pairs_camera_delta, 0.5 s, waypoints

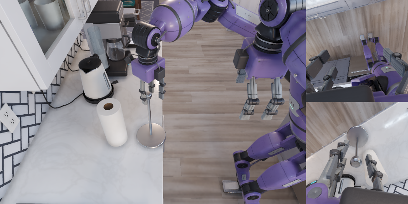R -10 -25 785, 4 69 72, -69 54 -48, 52. L 257 -9 562, 4 69 72, 2 -72 69, 128. Camera 828, -4 -69 -72

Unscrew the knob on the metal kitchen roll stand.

R: position x=+0 y=+0 z=-2 rotation rx=-0.1 ry=-0.3 rz=-0.2 grip=-25 | L: position x=+0 y=+0 z=+0
